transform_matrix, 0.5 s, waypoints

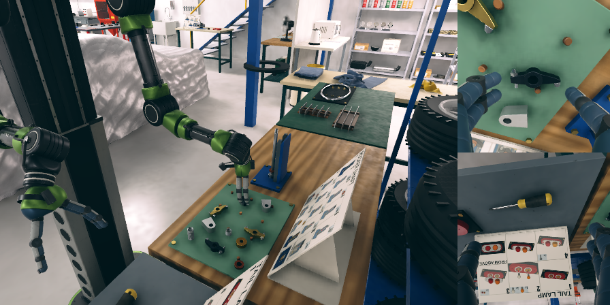R 335 -290 1079, 57 0 -82, 0 100 0, 126, tips 0 -75 146, 12 74 147, -12 74 147. L 503 255 934, 10 4 -99, -36 93 0, 78, tips 0 48 146, 12 -47 147, -12 -48 147. Base. Camera 875 -511 1581, -44 75 -49, 86 51 1
right matrix: -0.820 -0.002 0.573 0.335 0.000 1.000 0.004 -0.290 -0.573 0.004 -0.820 1.079; gripper: 0.126; thumb: 0.000 -0.075 0.146; index: 0.012 0.074 0.147; middle: -0.012 0.074 0.147
left matrix: -0.928 -0.358 0.101 0.503 -0.356 0.934 0.039 0.255 -0.109 0.000 -0.994 0.934; gripper: 0.078; thumb: 0.000 0.048 0.146; index: 0.012 -0.047 0.147; middle: -0.012 -0.048 0.147
base: 0.000 0.000 0.000

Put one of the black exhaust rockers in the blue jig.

right matrix: -0.819 -0.002 0.573 0.335 0.000 1.000 0.004 -0.290 -0.573 0.004 -0.819 1.079
left matrix: -0.922 -0.375 0.099 0.502 -0.373 0.927 0.041 0.256 -0.107 0.001 -0.994 0.909; thumb: 0.000 0.046 0.146; index: 0.012 -0.045 0.147; middle: -0.012 -0.046 0.147
